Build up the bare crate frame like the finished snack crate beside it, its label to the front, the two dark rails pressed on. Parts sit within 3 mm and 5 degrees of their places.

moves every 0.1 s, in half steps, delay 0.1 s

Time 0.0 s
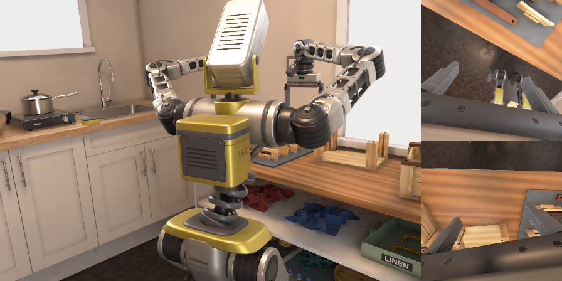C514 R581558586500600500417500555110e611516522 L512564635500600500583500445110e447521608

hold
B500500503
B500500510
B500500521
B500500531
R499500502 L497500500 B500500541
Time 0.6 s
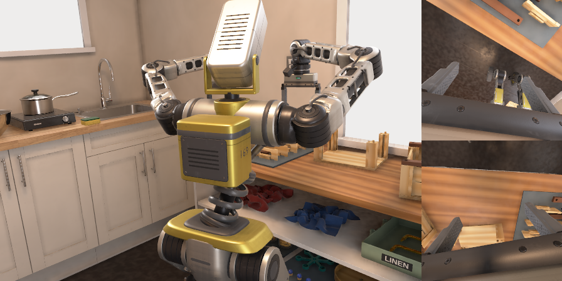C514 R576558590500600500414500551110e610516528 L505564635500600500586500450110e441521604

B500500550
R497500500 B500500559
R497500500 B501500565
L498500499 B501500571
B500500576
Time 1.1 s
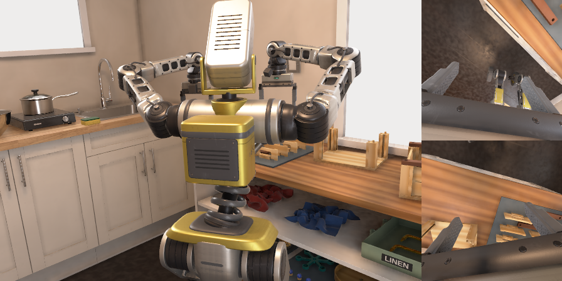C514 R555558604500600500405500530110e601516550 L475564632500600500595500470110e419521587

B500500579
B500500581
R500500500 B500500581
B500500580
B501500578
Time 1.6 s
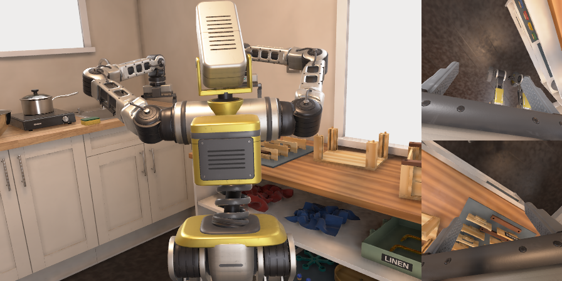C514 R522558614500600500400500501110e582516576 L438564617500600500600500500110e398521558

L500500500 B501500574
B500500569
B500500562
B500500555
B500500547
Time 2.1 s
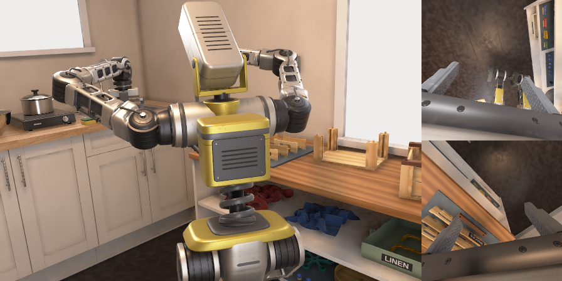C514 R496558615500600500402500478110e565516591 L413564598500600500597500522110e388521534

R502500501 L502500501 B500500538
B500500528
B500500517
R504500501 L502500504 B501500507
B507500499
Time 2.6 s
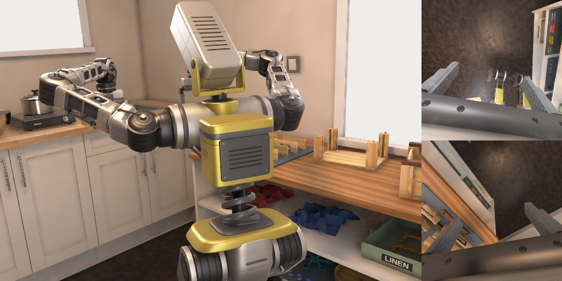C514 R483558613500600500405500467110e553516597 L403564588500600500594500533110e385521519

B519500493
R498502503 B533500489
B545499486
B554499483
B560499481
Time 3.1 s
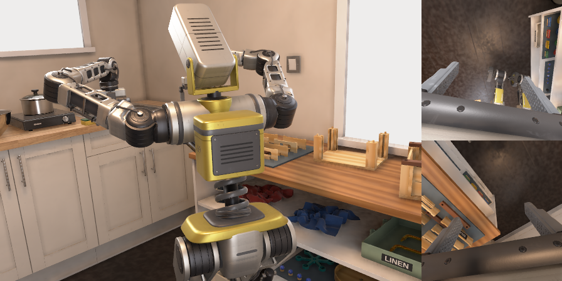C514 R483558631500600500404500471110e552516613 L401564610500600500596500529110e380521542

B563499481
B563499481
B559499482
B552499483
B542499486
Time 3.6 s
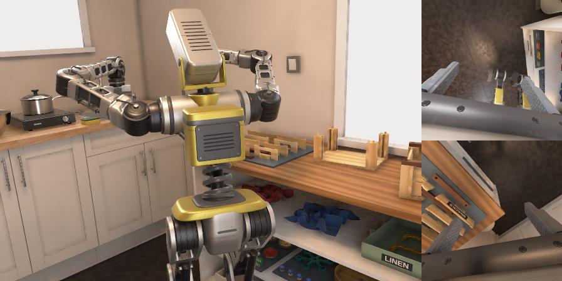C514 R482558664500600500402500478110e550516640 L399565648500600500597500522110e374521581

B530500490
B517500495
hold
hold
hold
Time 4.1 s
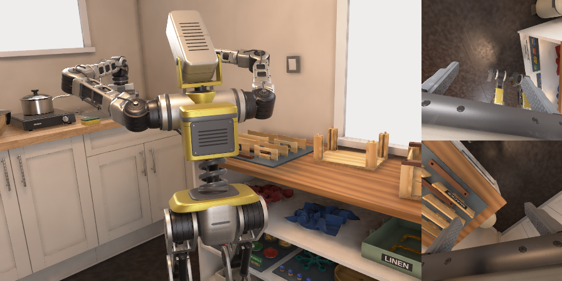C514 R483558672500600500402500480110e550516648 L400564658500600500598500520110e373521592

hold
hold
hold
R514508508500512500460
R527518518500526500460
